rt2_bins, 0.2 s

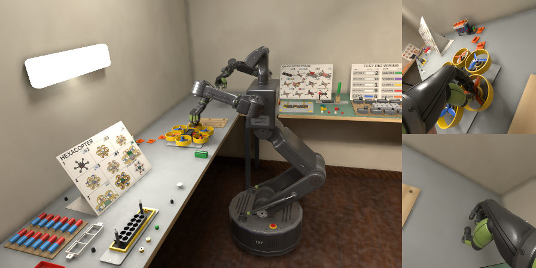R 398 -394 1009, 1 0 -100, 94 -34 1, 11, tips 17 29 106, 18 65 108, 6 44 74, -10 40 66, -21 39 59. L 463 36 883, 2 5 -100, -52 -85 -6, 12, tips 14 -33 125, 24 -63 126, 6 -58 125, -10 -40 66, -22 -39 60. Base. Camera -224 1730 1590, 33 -86 -39, -94 -33 -8

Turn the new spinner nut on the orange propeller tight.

0 128 128 128 128 128 128 227 128 128 128 128 128 128 128 128 128 128 128 128 128 128 128 128 128 128 129 129 113 255 128 125 129 128 128 128 128 131 128 128 128 128 128 128 128 128 128 128
